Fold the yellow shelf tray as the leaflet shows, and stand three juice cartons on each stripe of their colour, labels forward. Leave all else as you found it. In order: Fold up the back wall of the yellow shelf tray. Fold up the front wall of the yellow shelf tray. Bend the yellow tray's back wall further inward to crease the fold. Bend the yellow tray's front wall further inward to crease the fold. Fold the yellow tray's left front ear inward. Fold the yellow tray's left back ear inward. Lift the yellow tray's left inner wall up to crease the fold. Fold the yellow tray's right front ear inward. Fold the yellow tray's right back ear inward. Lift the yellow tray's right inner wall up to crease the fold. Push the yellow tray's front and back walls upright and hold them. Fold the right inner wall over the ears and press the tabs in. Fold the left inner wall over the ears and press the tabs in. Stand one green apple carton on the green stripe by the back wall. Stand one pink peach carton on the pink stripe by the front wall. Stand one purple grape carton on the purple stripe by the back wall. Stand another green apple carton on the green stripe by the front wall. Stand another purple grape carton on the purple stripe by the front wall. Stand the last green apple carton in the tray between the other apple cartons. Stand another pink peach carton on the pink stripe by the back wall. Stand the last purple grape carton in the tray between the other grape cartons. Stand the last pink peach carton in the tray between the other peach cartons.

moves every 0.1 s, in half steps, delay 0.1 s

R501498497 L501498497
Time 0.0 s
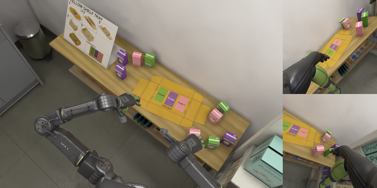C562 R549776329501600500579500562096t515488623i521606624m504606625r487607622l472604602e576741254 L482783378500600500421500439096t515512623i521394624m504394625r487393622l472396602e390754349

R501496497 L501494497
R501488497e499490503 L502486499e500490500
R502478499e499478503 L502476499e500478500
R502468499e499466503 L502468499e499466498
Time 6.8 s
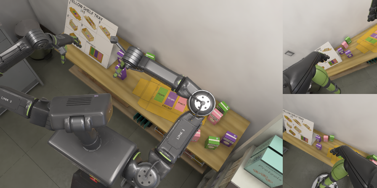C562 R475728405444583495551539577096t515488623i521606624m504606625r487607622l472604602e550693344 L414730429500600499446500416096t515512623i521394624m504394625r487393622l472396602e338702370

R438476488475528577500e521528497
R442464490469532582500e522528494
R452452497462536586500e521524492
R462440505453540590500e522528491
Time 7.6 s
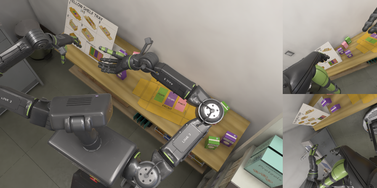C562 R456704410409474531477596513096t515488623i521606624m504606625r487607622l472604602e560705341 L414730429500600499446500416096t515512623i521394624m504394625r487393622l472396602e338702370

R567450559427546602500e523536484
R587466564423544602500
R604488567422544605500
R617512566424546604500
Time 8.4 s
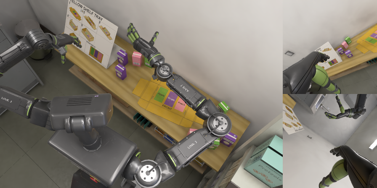C562 R504706439516499599405473515096t515488623i521606624m504606625r487607622l472604602e569719333 L414730429500600499446500416096t515512623i521394624m504394625r487393622l472396602e338702370

R614614502440554592500e515530480
R604620485444554585500e515526480
R592620469447556579500e511522481
R580620454452558570500e509524482
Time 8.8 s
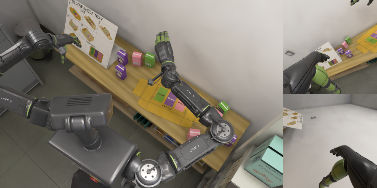C562 R529734438532559574455441567096t515488623i521606624m504606625r487607622l472604602e572725328 L414730429500600499446500416096t515512623i521394624m504394625r487393622l472396602e338701370

R569612444456556561500e510520480
R556604437459554553500e507516483
R545594433462552545500e507516483
R536582433466548539500e504512489
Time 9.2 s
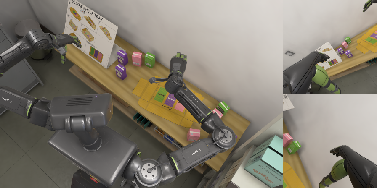C562 R543760424521590537514460591096t515488623i521606624m504606625r487607622l472604602e575730323 L414730429500600499446500416096t515512623i521394624m504394625r487393622l472396602e338702370

R528570435468544531500e504512489
R523558438472540525500e504512489
R518544445477534520500e503506492
R512536452480526514500
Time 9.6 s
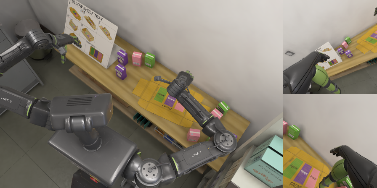C562 R548776410506599511549487586096t515488623i521606624m504606625r487607622l472604602e576733320 L414730429500600499446500416096t515512623i521394624m504394625r487393622l472396602e338701370

R508524463485520510500
R507516472490514507500
R504508485495508503500
R501502493
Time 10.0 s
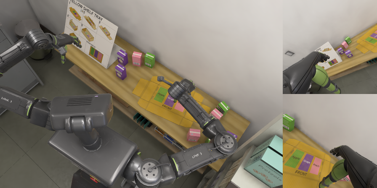C562 R549781402500600501561499579096t515488623i521606624m504606625r487607622l472604602e576734318 L414730429500600499446500416096t515512623i521394624m504394625r487393622l472396602e338702370

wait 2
R501498497
hold
R502496495
hold
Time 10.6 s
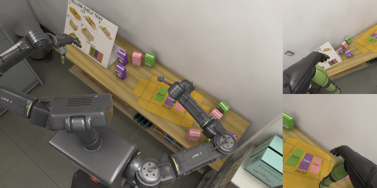C562 R549781402500600500562500579096t515488623i521606624m504606625r487607622l472604602e576735318 L414730429500600499446500416096t515512623i521394624m504394625r487393622l472396602e338702370

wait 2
L501498497
L502502504499500498500
L503508512497498495500e500514513
L507514519498496492500e501528524
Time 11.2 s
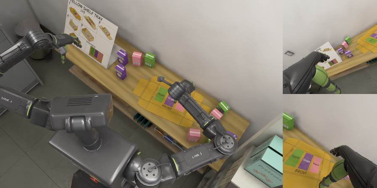C562 R549781402500600500562500579096t515488623i521606624m504606625r487607622l472604602e577735318 L414730430501600499446500416096t515512623i521394624m504394625r487393622l472396602e338702371

L511522528497496490500e501540533
L518532536495496489500e506546544
L525540541492496488500e512552552
L535548545492496488500e516558557
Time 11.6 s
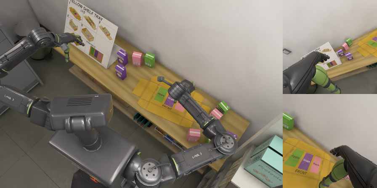C562 R549781402500600500562500579096t515488623i521606624m504606625r487607622l472604602e577734318 L417735436508600496449501414096t515512623i521394624m504394625r487393622l472396602e339710378

L549556545492498488500e527560565
L563562543493500490500
Re501500502 L576566541493500495500e549560574
L588568535495502498500e562554577
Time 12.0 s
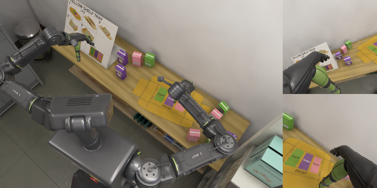C562 R549781402500600500562500579096t515488623i521606624m504606625r487607622l472604602e577735318 L428748446517598489450499413096t515512623i521394624m504394625r487393622l472396602e345723392

L600566527498506501500e574546575
L605564520499508503500e581540570
L610558511503508505500e584530563
L611552504506510508500e588520557
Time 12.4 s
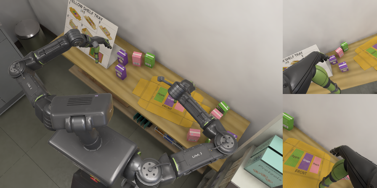C562 R550781402500600500562500579096t515488623i521606624m504606625r487607622l472604602e577735318 L449763453516598485447496415096t515512623i521394624m504394625r487393622l472396602e360734408

L606544497509510509500e589512550
L598536492512510510500e585508541
L588530488512510510500e581502534
L576522487513510509500e575500526
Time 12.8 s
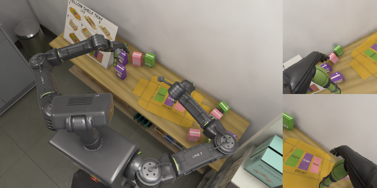C562 R550781402500600500562500579096t515488623i521606624m504606625r487607622l472604602e577735318 L472774454508599489441496420096t515512623i521394624m504394625r487393622l472396602e380737419

L564518489512508507500e561494519
L548512490512508505500e546494513
L534506492509506505500e537500508
L519502493e522498505
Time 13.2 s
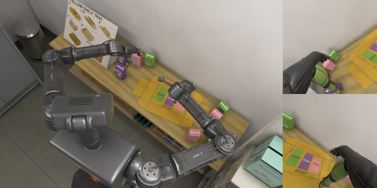C562 R550781402500600500562500579096t515488623i521606624m504606625r487607622l472604602e577735318 L486778452501600498436499424096t515512623i521394624m504394625r487393622l472396602e393736424

L506500495503500501500
hold
L499498498
hold
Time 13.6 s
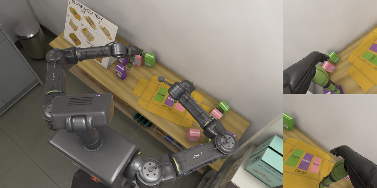C562 R550781402500600500562500579096t515488623i521606624m504606625r487607622l472604602e577734318 L489779452500600500435500424096t515512623i521394624m504394625r487393622l472396602e396735424

hold
hold
L498496496
hold
L498496496
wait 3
Li499500500m500504500
Li498500500m500524497r500516501l500505503
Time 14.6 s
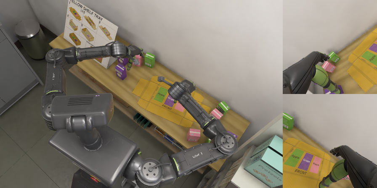C562 R550781402500600500562500579096t515488623i521606624m504606625r487607622l472604602e577734318 L489779451500600500435500424096t515512623i521394624m504394625r487393622l472396602e396735424

Li496500500m501550480r500543492l502529507
Li495500500m502555456r502562465l506558492
Lm502534457r503548448l507559463
Lm501513473l504533454
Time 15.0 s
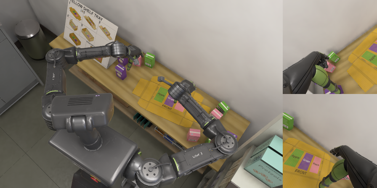C562 R550781402500600500562500579096t515488623i521606624m504606625r487607622l472604602e577734318 L489779451500600500435500424078t515512623i517394624m505444605r488438612l474428609e396735424

Ll501507466
Lm500501495r500500495
Lr500499495l501499495
Ri499500500m500496500
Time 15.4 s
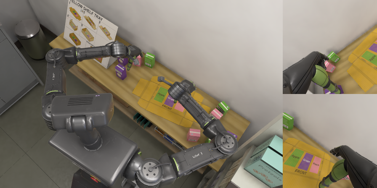C562 R550781402500600500562500579096t515488623i521606624m504606625r487607622l472604602e577734318 L489779451500600500435500424071t515512623i515396624m506457577r490461570l478461561e396735424

Ri498500500m500476497r500484501l500495502 Lr500500498
Ri496500500m501449480r500456492l502471507 Lr500500499
Ri495500500m502445456r502438465l506442491
Rm502466457r503452448l507442463
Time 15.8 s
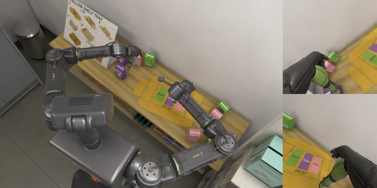C562 R550781402500600500562500579089t515488623i519606624m504579621r487587622l472595606e577734318 L489779451500600500435500424071t515512623i515396624m506456575r490460566l479461559e396735424

Rm501488473r502479458l505467455
Rl501493467
Rm500499495r500500495l500500489
Rt500503501i500497501r500500496l500500495 Lt500497501i500503501
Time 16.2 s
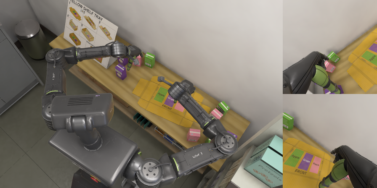C562 R550781402500600500562500579071t515488623i515604624m506544578r490540571l478539565e577734318 L489779451500600500435500424071t515512623i515396624m506456575r490460566l479461559e396735424

R511502499498500501500t500512501i500488501 L512502497498502501500t500488501i500512501
R525508501497500504500t500511501i500488501 L528508498t500489501i500512501
R548518503495498504500t500512500i500489497 L553520499497502504500t500488500i500511497
R572528505494498505500t500509496i500490489 L577530498495504507500t500491496i500510489
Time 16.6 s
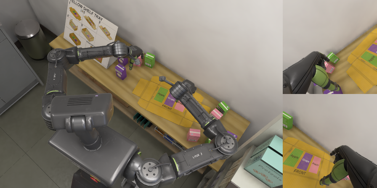C562 R552782402499600499562501579056t515498625i515593626m506544575r490540567l478539560e577735317 L492780451500600499434499425056t515502625i515407626m506456575r490460566l479461559e399736425

R588534508492498506500t500511489i501488482 L594538496495504507500t500489489i501512482
R593536508492498506500t501512483i501492485 L598540496494504505500t501488483i501508485
R590542507492498506500t500508487i500498492e499508498 L596544496494504505500t500492487i500502492
R584550508492498506500t500505492i500499498e495510512 L589550496494504505500t500495492i500501498
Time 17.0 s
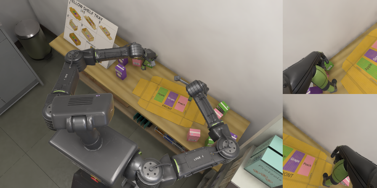C562 R570790404495600492560509580034t516512615i516578609m506544575r490540567l478539560e578737313 L511788451494600494432492427034t516488615i516422609m506456575r490460566l479461559e420739424

R568562507492498506500t499502499i500497499m500500499r500501499e490518516 L577562498494504505500t499498499i500503499m500500499
R551574504494498505500t500501499i500499500 L562576499495504504500t500499499i500501500
R528580502495498503500 L535584499497502504500
R509578500496500502500 L511586499499502503500
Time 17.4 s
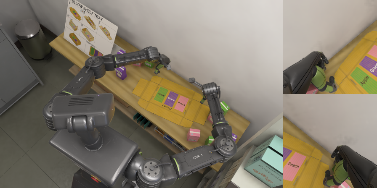C562 R586804405489598486558518580029t516516608i516576607m506544574r490540566l478539560e576741316 L529802450489599489430484430028t516484608i516424607m506456574r490460566l479461559e442744417

R496560500m500500501 L496568502500502500500m500500501
R495538498500500500500 L494544501500500500500
R497518499 L495520498500500500500
R497506499 L496506497
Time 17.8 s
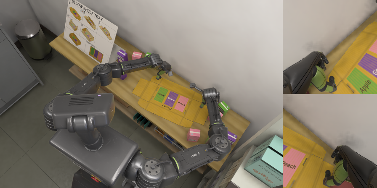C562 R587818406488598484557520580029t516517607i516577607m506544574r490541566l478539560e573747319 L530817451487598487430482431029t516483607i516423607m506456574r490460566l479461559e449751411

hold
hold
hold
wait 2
R496494500 L495496498
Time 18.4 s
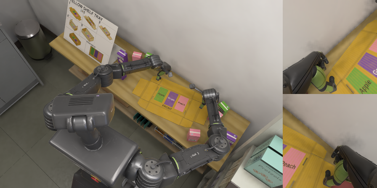C562 R587819406488598484557520579029t516517607i516577607m506544575r490541566l478539560e573748319 L530818450487598487430482431029t516483607i516423607m506456575r490460566l479461559e449751411

R494494501
hold
hold
R497500499 L495500498
R495518498 L493518499
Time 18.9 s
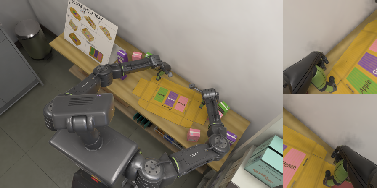C562 R587818406488598484557520579029t516517607i516577607m506544575r490541566l478539560e573748319 L530818450487598487430482431029t516483607i516423607m506456575r490460566l479461559e449751411

R494538496 L489536501
R495540498 L491538500500498500500
R497532499 L496532500
R497522499 L496522497
